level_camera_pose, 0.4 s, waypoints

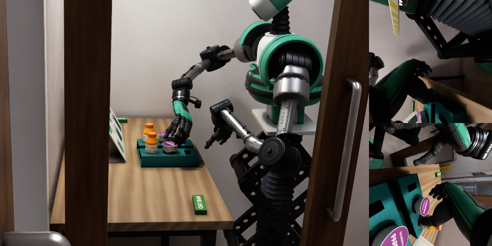R -4 606 1787, -47 83 -31, 56 1 -83, 67, tips 15 5 125, 21 88 125, 4 87 125, -12 89 122, -27 87 109. L 150 626 1822, -41 84 35, -64 2 -77, 67, tips 15 -6 124, 21 -88 125, 4 -88 125, -13 -88 121, -27 -89 109. Base. Camera 699, 2 29 96, 100 -6 0
R499651697453583469556501417067t500500500i500500500m500500500r500500500l500500500 L538657705459584535436502423067t500500500i500500500m500500500r500500500l500500500 B500500500

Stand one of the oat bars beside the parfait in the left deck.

R497651696453583469556501417068 L535656704460584536436502423067 B492496503
